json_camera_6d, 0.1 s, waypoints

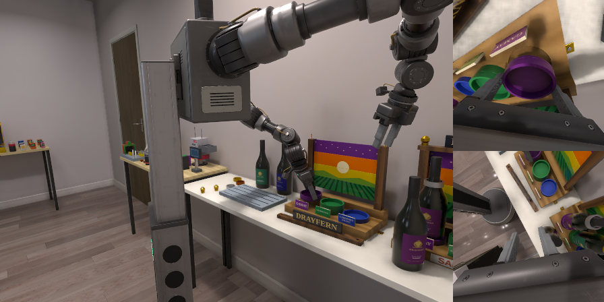R 467 -24 822, -10 87 49, 91 -11 39, 40. L 394 195 1285, 41 89 17, 1 -20 98, 97. Base. Camera 542, -4 -98 -19
{"right": {"position": [0.467, -0.024, 0.822], "rotation": [-0.391, -0.486, 0.781, 0.915, -0.111, 0.389], "gripper": 0.040}, "left": {"position": [0.394, 0.195, 1.285], "rotation": [-0.912, 0.401, 0.089, 0.010, -0.196, 0.981], "gripper": 0.097}, "base": [0.000, 0.000, 0.000]}

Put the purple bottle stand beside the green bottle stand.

{"right": {"position": [0.466, -0.024, 0.823], "rotation": [-0.387, -0.495, 0.778, 0.916, -0.113, 0.385], "gripper": 0.040}, "left": {"position": [0.397, 0.215, 1.287], "rotation": [-0.910, 0.405, 0.090, 0.010, -0.195, 0.981], "gripper": 0.092}, "base": [0.000, 0.000, 0.001]}
